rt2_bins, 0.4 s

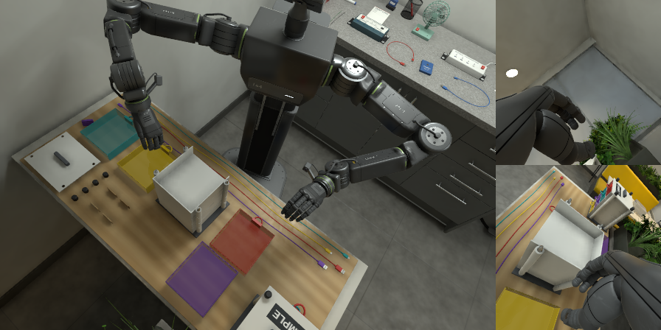R 453 -288 260, -9 -18 -98, 58 79 -19, 31, tips 12 18 104, 17 61 105, 3 62 105, -10 62 102, -23 64 92. L 546 147 280, 75 -44 -50, -43 25 -86, 26, tips 13 -20 104, 17 -59 105, 3 -58 105, -10 -59 102, -23 -61 92. Base. Camera 890 41 1010, -52 -4 -85, -30 94 14

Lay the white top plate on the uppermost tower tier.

0 135 96 113 132 126 98 156 128 128 128 128 128 128 128 128 128 128 128 128 128 128 128 128 128 128 128 128 128 173 128 128 128 128 128 128 128 128 128 128 128 128 128 128 128 128 128 128
